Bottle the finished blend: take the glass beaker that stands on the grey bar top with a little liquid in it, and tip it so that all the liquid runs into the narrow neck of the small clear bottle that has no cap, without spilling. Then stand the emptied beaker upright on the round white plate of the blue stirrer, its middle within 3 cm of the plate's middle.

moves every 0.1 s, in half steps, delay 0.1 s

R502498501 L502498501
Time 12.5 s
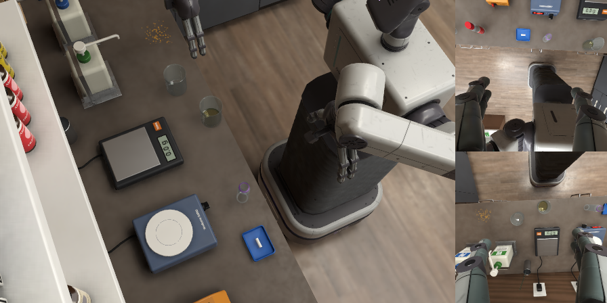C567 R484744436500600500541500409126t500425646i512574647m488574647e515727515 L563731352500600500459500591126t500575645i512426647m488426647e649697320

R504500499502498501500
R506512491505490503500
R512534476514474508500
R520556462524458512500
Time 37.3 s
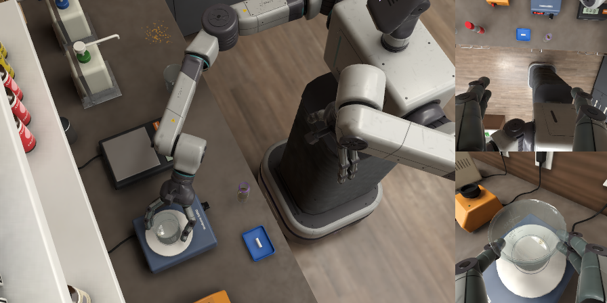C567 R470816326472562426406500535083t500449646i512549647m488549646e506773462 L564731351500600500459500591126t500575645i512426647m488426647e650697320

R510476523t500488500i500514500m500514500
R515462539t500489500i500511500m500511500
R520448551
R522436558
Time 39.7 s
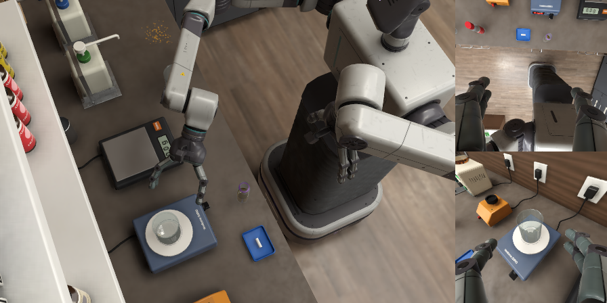C567 R478793346472562426406500535110t500436646i512563647m488563647e502760483 L564731352500600500459500591126t500575645i512426647m488426647e649697320

hold
hold
hold
hold
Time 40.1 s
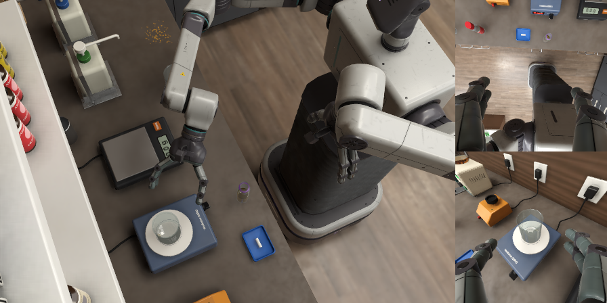C567 R478793346472562426406500535110t500436646i512563647m488563647e502760483 L564731352500600500459500591126t500575645i512426647m488426647e649697320

done
